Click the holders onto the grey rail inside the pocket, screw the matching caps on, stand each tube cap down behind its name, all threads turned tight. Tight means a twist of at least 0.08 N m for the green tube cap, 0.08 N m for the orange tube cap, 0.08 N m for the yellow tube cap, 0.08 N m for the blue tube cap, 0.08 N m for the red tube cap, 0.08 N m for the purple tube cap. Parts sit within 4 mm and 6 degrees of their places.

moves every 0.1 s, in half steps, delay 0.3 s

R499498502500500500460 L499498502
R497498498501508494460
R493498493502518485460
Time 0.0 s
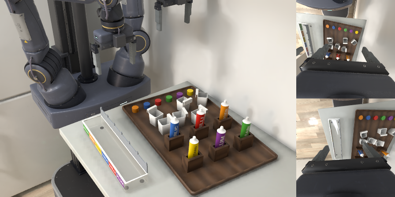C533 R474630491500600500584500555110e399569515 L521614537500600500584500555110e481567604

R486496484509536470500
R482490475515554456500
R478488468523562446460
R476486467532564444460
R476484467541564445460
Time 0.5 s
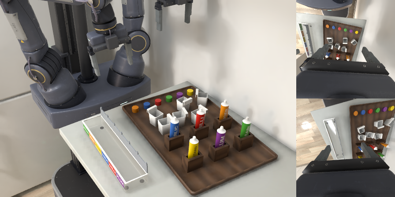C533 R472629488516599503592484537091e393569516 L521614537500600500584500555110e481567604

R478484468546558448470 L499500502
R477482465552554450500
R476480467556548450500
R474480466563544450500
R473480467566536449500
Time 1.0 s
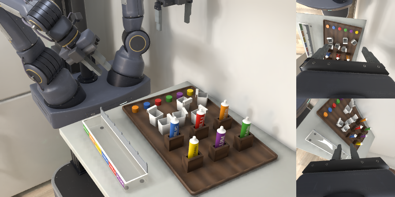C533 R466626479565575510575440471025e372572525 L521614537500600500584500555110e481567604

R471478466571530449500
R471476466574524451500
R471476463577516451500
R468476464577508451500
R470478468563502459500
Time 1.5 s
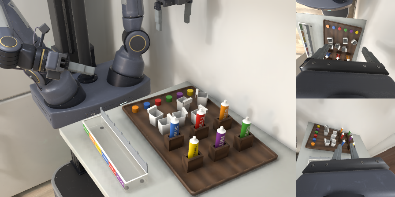C533 R458620469594530514528452417025e371572527 L521614537500600500584500555110e481567604

R479484478544498470500
R487490490528498482500
hold
hold
R501498503
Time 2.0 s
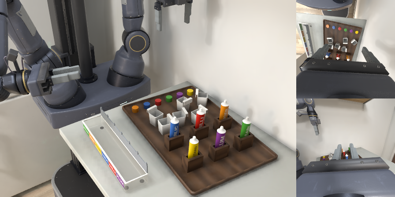C533 R451616461598486514514498401025e386571512 L521614537500600500584500555110e481567604

hold
R501500503
Re510494495 Le497494501
Re514486488 Le496486502
Re516480482 L499502502e496478502
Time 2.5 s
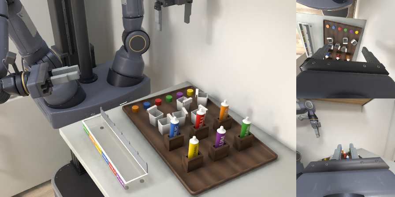C533 R451615461598485514514500401025e387571510 L521614537500600500584500555110e481567604

Re519478476 Le496472502
Re522474471 Le496468502
Re523474467 Le498464503
Re524472465 Le499460502
Re525474463 Le499458502
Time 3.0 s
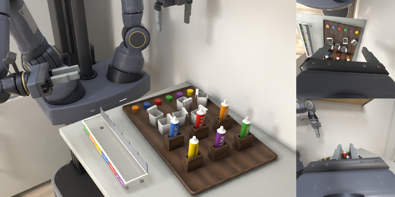C533 R451615461598485514514500401025e390568507 L521614537500600500584500555110e481562604

Re523476462 Le500458500
Re523476462 Le503458499
Re521480466 Le503460499
Re518484471 L500498504e503466499
Re513486475 Le503470499
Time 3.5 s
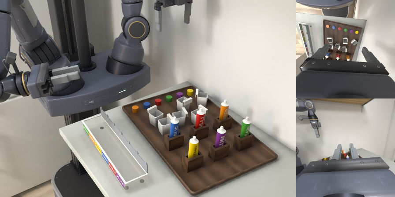C533 R451616461598485514514500401025e396561498 L521614537500600500584500555110e481552604

Re511488478 Le503476499
L499498502
R499496502e504494493 Le503490499
hold
hold
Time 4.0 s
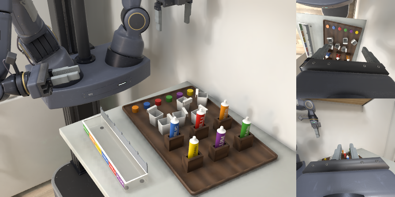C533 R451616461598485514514500401025e401556490 L521614537500600500584500555110e482543604

hold
hold
B501497500
B503487500
B505471500
B507459501
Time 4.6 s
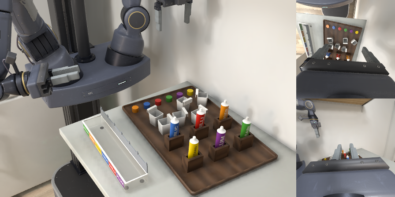C533 R451615461598485514514500401025e401556489 L521614537500600500584500555110e482542604

R489502495 B508456501
B507463500
B505476500
hold
hold
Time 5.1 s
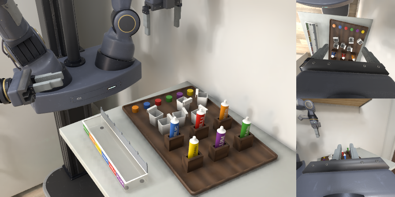C533 R439616450598485514514500401025e390556478 L509614526500600500584500555110e471542593

hold
hold
hold
hold
hold
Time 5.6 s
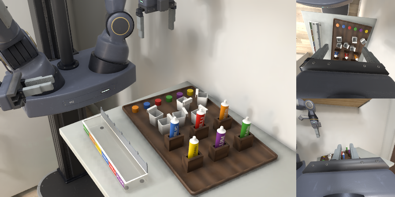C533 R436615447598485514514500401025e386556474 L506614523500600500584500555110e466542589

hold
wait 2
L502500501497504501500
L502498501495506501500
L504498500493508503500e514502516
L503500499492512502500e522502518
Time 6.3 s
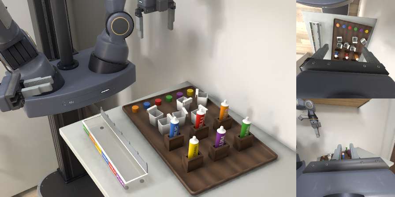C533 R436615446598485514514500401025e386556474 L506614523500600500584500555110e466542589

L505502499491514504500e525502520
L507504497489516503500e525504520
L506506494488518504500e530506520
L505510491488520504500e535506519
L505514491488522504500e540506515
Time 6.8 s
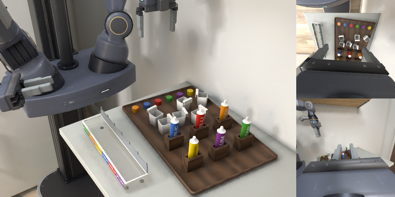C533 R436615446598485514514500401025e386556474 L507614522497600494588505547110e470542593

L505518489488524504500e542506512
L501522487490526505500e545506506
L499526483490528505500e547508500
L497532482490530505500e546508493
L494538482492530505500e545508488
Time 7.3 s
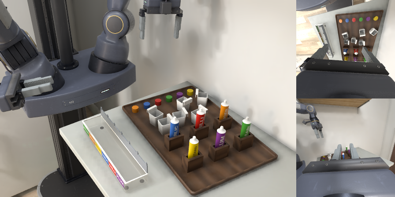C533 R436615446598485514514500401025e386556474 L508618519491598484595513528110e480544597

L491542480495532501500e545506480
L489546479496532500500
L486548480496534500500
L484550483498534499500e529502459
L483550485499534497500e519500453
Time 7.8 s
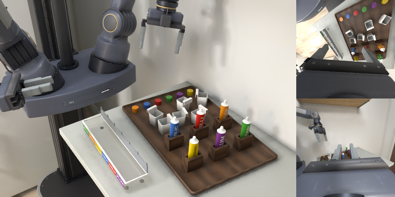C533 R436615446598485514514500401025e386556474 L508627513482596481598519499110e493546594

L481554486501536494500e513498445
L481554489502534492500e508498444
L485548493503532490500e499498448
L488542497502530489500e491498450
L489538498503530488500e485496451
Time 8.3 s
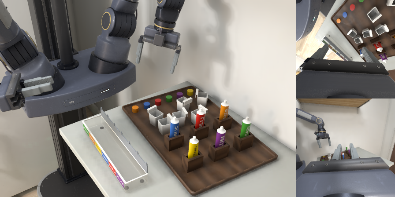C533 R436615446598485514514500401025e386556474 L504641508478597486593517469110e500546583

L493534500503528488500e481496454
L496532500503528488500e478498456
L499524502503524488500e476498462
L501520503503522488500e473496467
L501516503503520488500e473496472
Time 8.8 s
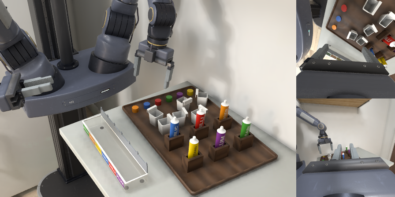C533 R436615446598485514514500401025e386555474 L501653507485599495582510444110e498545570

L502512501502518489500e475498475
L503508502501514491500e478498482
L503506502501510491500e482498487
L503504502500508493500
L502502501500506496500
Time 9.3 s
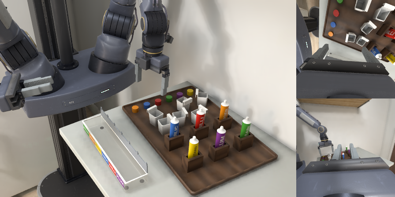C533 R436615446598485514514500401025e386555474 L501658507495600499570503428110e491545562

hold
hold
hold
hold
hold
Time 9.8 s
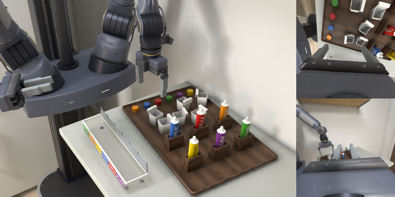C533 R436615446598485514514500401025e386555474 L502659507500600500565500424110e488544560

L500498504
hold
L500498504
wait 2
L501514503500500500460e494502482
L501534503500500500460
L499556502500500500460
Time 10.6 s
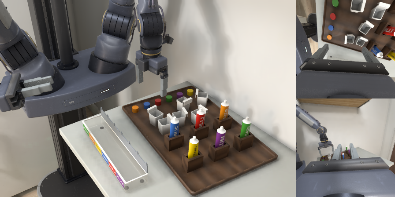C533 R436615446598485514514500401025e386555474 L502659507500600500565500424110e488544560

L501568503
L501558503
L500542504499500502460
L498520503499500502460
L499506502498500499460
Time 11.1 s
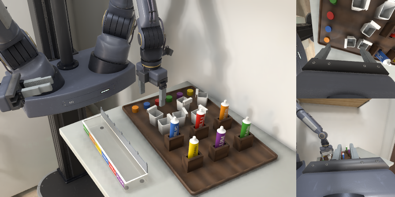C533 R436616446598485514514500401025e386555474 L502672507500600500565500424089e488547550

L499500502498500499469
hold
hold
L502514501
L502530501
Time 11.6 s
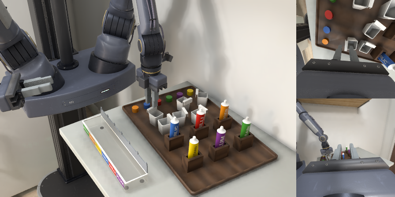C533 R436615446598485514514500401025e386555474 L501676507500600500565500424022e489549545

L500534500
L500526500500500500500
L499514502
hold
hold
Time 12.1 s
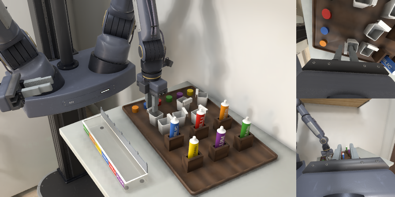C533 R436616446598485514514500401025e386555474 L502681507500600500565500424022e491552540

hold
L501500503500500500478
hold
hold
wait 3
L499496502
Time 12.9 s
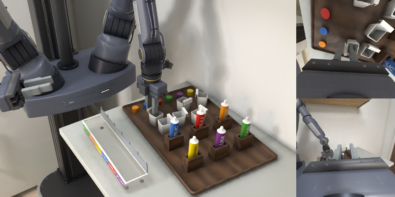C533 R436615446598485514514500401025e386555474 L502683507500600500565500424016e491553538

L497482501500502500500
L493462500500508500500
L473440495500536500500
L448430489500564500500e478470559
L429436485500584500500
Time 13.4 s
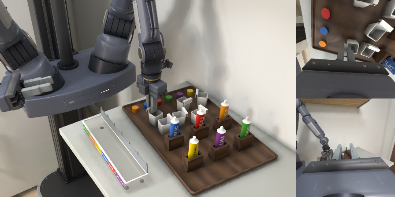C533 R436616446598485514514500401025e386555474 L501681507500600500565500424009e491552540

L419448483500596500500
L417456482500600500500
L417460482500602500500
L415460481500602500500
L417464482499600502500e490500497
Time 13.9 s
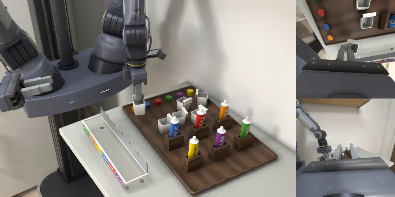C533 R436615446598485514514500401025e386556474 L487666503500600500510500401010e487546553

L425478485501592503500
L436498487500578500500
L459518491500552500500
L480528497499524502500
L493522503499508502500
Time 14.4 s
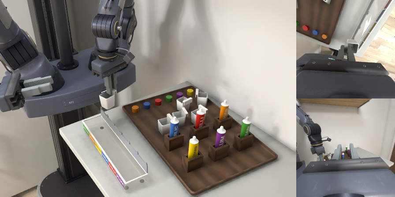C533 R436615446598485514514500401025e386556474 L466657498500600500428500431009e485546553

hold
hold
hold
L503520499
L504544498
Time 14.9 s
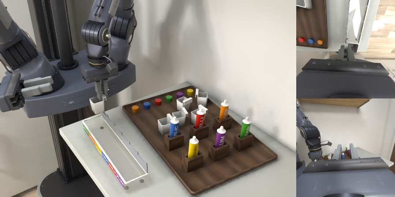C533 R436615446598485514514500401025e386555474 L460661497500600500413500451009e484547547

L503558499
L501558503
L500550504
L501540503
L501532503
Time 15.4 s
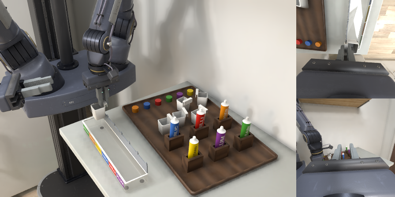C533 R436616446598485514514500401025e386555474 L460671496500600500413500451009e482551538

L501528503
L501526503
L501528503
L501530503
L501528503
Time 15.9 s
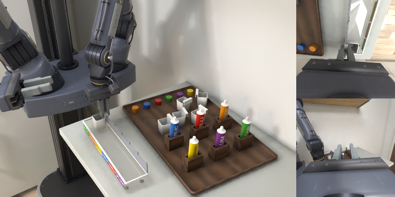C533 R436615446598485514514500401025e386555474 L460679497500600500413500451009e481554532

L501516503e486508489
L501506503e488500497
L501498503
L501492503
L501490503
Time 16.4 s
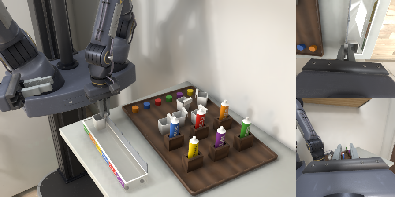C533 R436616446598485514514500401025e386556474 L460679497500600500413500451009e480554533

hold
hold
hold
L499500502
R501500503 L501504503
